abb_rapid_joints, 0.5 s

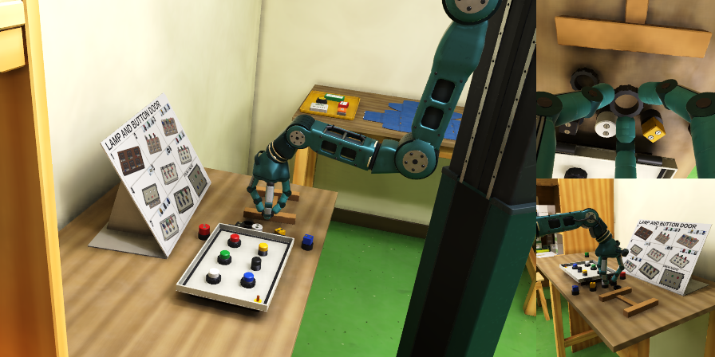R joints 42 0 98 -9 -59 -166, 342 -256 55, 0 0 -100, -58 81 1, 26, tips 0 -20 152, 19 11 152, -19 11 152. Torso joints 843. Base. Camera 861 838 696, -38 -82 -42, -92 38 9
MoveAbsJ [41.9,-0.2,97.9,-9.3,-59.0,-165.5], vmax, fine, tool0;
g_MoveTo 26.2;
Set_thumb [0.0,-20.4,151.8];
Set_index [18.9,10.9,152.3];
Set_middle [-19.0,11.0,152.2];
Set_torso [843.5];
Set_base [0.0,0.0,0.0];

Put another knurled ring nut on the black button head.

MoveAbsJ [33.0,-0.9,108.1,-8.7,-68.3,-167.2], vmax, fine, tool0;
g_MoveTo 11.2;
Set_thumb [0.0,-12.5,148.4];
Set_index [7.9,4.7,146.9];
Set_middle [-8.1,4.8,146.9];
Set_base [0.1,0.0,0.0];
